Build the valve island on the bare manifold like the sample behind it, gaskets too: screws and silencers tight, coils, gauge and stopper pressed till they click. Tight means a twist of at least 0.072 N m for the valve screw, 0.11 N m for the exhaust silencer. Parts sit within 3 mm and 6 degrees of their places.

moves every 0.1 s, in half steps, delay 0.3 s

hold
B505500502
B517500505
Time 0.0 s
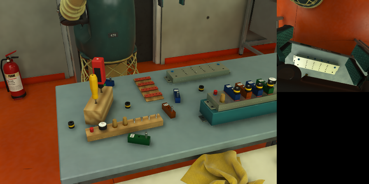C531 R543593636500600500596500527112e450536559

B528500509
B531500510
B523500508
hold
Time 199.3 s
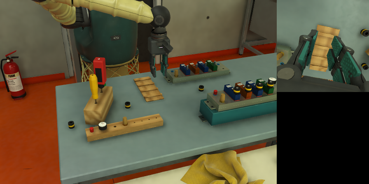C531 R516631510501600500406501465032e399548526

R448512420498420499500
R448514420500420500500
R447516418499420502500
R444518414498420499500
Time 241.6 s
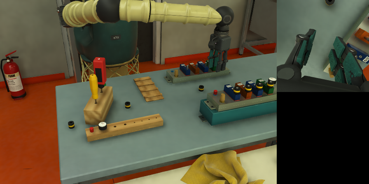C531 R584641538501600500451500587041e464572533

R460522477
R476520484
R490512492501500503500
hold
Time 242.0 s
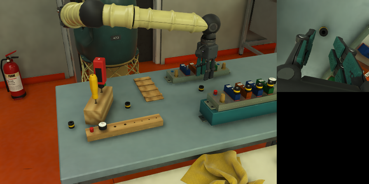C531 R571646530501600500449501586041e451574526

hold
hold
R503516503
R506534507
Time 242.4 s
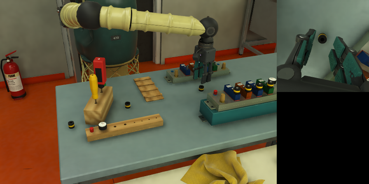C531 R570648529500600500449500586041e450574526

R507544505
R504544502
R500536500
R499524502
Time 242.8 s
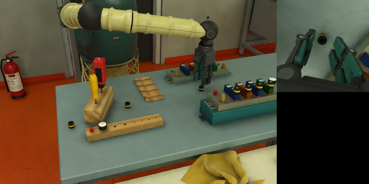C531 R571654529500600500449499586041e451577526

R499512502
R499508502
R500504500
hold
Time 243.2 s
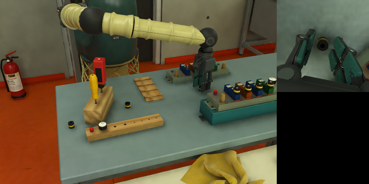C531 R571660529500600500449500586041e452580525

R500500500500500500460
hold
hold
hold
